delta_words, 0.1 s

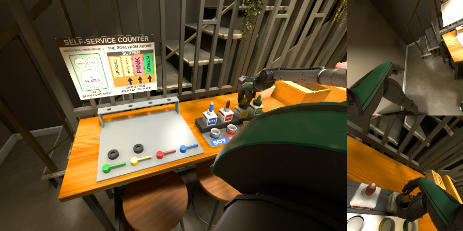R 367 411 665, 1 100 -1, 0 1 100, 47, tips 15 15 124, 24 77 126, 6 78 126, -9 40 64, -22 39 59. L -492 -13 -126, 0 100 0, 71 0 -71, 96, tips 15 12 123, 21 -106 124, 4 -106 125, -13 -107 122, -28 -104 102. Base. Head -45 36. Camera 524, 0 59 81, 100 -1 0

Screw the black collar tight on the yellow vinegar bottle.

R right 0 ccw 17t500500500i501501500m500500500r499500502l500500501 L right 0 B500500500
